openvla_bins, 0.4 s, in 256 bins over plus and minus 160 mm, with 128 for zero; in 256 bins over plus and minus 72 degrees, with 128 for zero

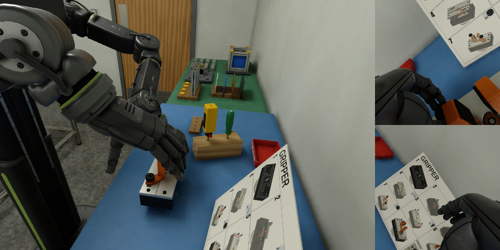R -64 62 326, -3 86 51, 99 -3 10, 81, tips 13 -10 103, 18 89 104, 3 90 105, -11 90 102, -24 88 86. L -41 104 707, -2 86 51, -100 -5 4, 20, tips 11 -25 104, 20 -58 105, 5 -56 105, -9 -34 48, -18 -35 43. Base. Camera 570, 3 -86 -51

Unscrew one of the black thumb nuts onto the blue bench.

128 128 128 128 128 128 255 128 128 128 128 128 128 128 128 128 128 128 128 128 128 128 129 129 129 128 144 138 17 125 137 130 129 125 129 128 125 129 128 127 127 128 128 128 128 128 128
